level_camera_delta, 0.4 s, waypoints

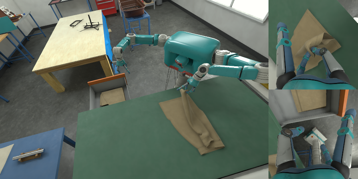R -214 782 935, 0 100 0, 68 0 74, 66, tips 0 -40 123, 92 0 112, 0 40 123, -96 0 109. L 315 794 626, -42 90 -11, -23 1 97, 1, tips 0 0 122, 85 0 118, 0 -14 122, -83 0 119. Base. Camera 1190, -9 76 65, 99 12 0

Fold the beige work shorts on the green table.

R500500502500501500500t500499499i504500496m500500500r500500500 L498500501500501500499t500479482i500500500m500531477r498500498 B501500499
